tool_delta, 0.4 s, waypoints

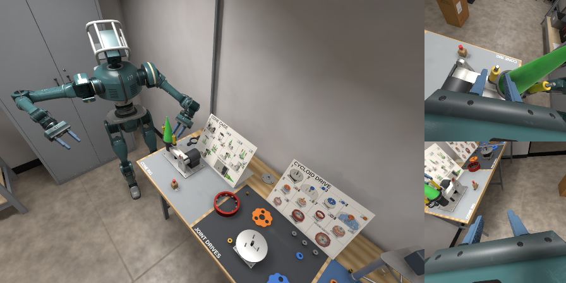R -695 789 813, 74 58 -33, -41 0 -91, 53. L -186 869 1013, -51 65 -56, -73 1 68, 35. Base. Camera 1088, 3 67 74, 100 -5 0

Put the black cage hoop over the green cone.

R500500500 L436514447519496481520 B500500501
